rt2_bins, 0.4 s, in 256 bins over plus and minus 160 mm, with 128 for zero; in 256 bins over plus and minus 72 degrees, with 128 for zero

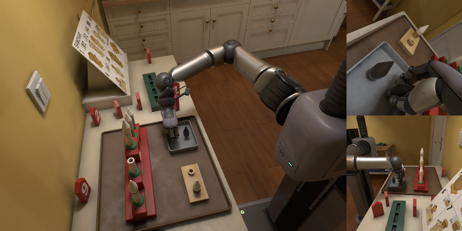R 394 -261 40, 0 0 -100, 9 100 0, 16, tips 13 23 104, 20 53 105, 5 52 105, -9 36 46. Base. Camera 471 297 666, -10 -72 -68, -98 20 -6

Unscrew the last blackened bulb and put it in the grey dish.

0 128 127 128 127 128 129 192 129 118 130 128 132 129 128 134 130 128 128 128 128 128 128
